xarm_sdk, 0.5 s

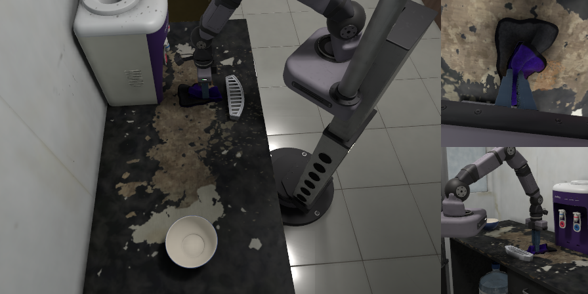R 395 264 20, 0 -1 -100, 71 -71 1, 9. Camera -180 844 989, 33 -39 -86, -76 -65 0
arm.set_servo_cartesian([395.0, 263.6, 19.8, 179.6, 0.1, 45.1])
arm.set_gripper_position(58)

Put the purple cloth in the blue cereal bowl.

arm.set_servo_cartesian([425.3, 245.0, 17.7, 180.3, 0.4, 45.0])
arm.set_gripper_position(27)
